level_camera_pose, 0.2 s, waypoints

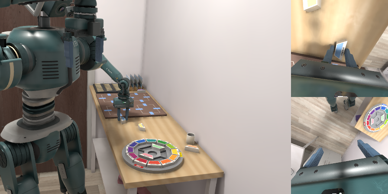R -167 180 847, 0 100 0, 55 0 84, 110. L -88 659 1559, 0 100 -1, -95 0 -30, 35. Base. Camera 683, 2 32 95, 100 -7 0
R458545462500600500555500584110 L478665640500600499405500470035 B500500500

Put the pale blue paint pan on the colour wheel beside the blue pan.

L478665640500600499405500469023
